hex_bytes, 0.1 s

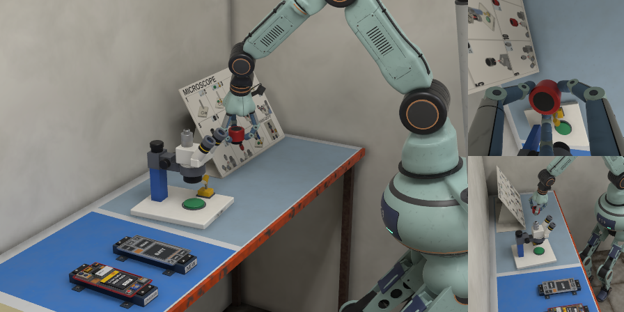R -1 756 2094, -7 96 29, 26 30 -92, 42, tips 0 -28 146, 25 14 146, -26 16 146. Base. Camera 1683, 0 37 93, 100 1 0

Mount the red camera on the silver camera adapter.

73B84172B7FE7E77C3CEA800800800800800800800800800800800800
